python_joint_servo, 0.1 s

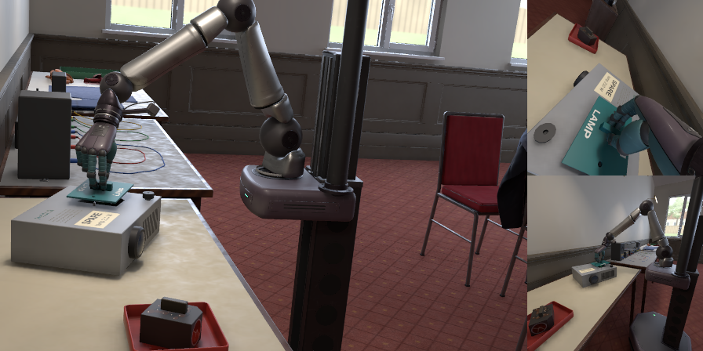R joints -15 27 -3 98 49 45 -91, 520 214 135, 0 0 -100, 32 95 0, 7, tips 15 35 124, 24 56 125, 6 57 125, -10 43 56, -22 42 51. Torso joints 597. Camera 473 1743 539, -20 -95 -23, -98 19 9
arm.servo_j([-0.260, 0.475, -0.044, 1.707, 0.855, 0.780, -1.591])
arm.gripper.move(0.007)
arm.move_thumb(0.015, 0.035, 0.124)
arm.move_index(0.024, 0.056, 0.125)
arm.move_middle(0.006, 0.057, 0.125)
arm.move_ring(-0.010, 0.043, 0.056)
arm.move_little(-0.022, 0.042, 0.051)
torso.move(0.597)

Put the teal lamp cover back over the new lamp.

arm.servo_j([-0.229, 0.493, -0.031, 1.697, 0.889, 0.822, -1.598])
arm.gripper.move(0.000)
arm.move_thumb(0.016, 0.051, 0.118)
arm.move_index(0.022, 0.046, 0.121)
arm.move_middle(0.005, 0.048, 0.121)
arm.move_little(-0.021, 0.041, 0.052)
